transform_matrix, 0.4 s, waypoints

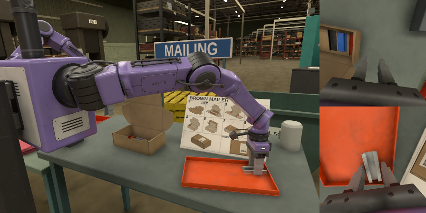R 526 -574 19, 0 0 -100, 85 52 0, 43. L 455 177 153, 0 -10 -99, -3 99 -10, 30. Base. Camera -247 -694 476, 78 57 -27, 58 -81 -4
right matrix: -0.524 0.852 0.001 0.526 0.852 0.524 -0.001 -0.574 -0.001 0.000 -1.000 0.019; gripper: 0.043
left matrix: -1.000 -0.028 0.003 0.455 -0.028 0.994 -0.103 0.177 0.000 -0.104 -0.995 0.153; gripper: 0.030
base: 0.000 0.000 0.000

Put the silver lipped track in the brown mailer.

right matrix: -0.526 0.851 0.003 0.523 0.851 0.526 -0.001 -0.570 -0.002 0.002 -1.000 0.039; gripper: 0.000
left matrix: -1.000 -0.028 0.003 0.455 -0.028 0.994 -0.104 0.177 0.000 -0.104 -0.995 0.152
base: 0.000 0.000 0.001
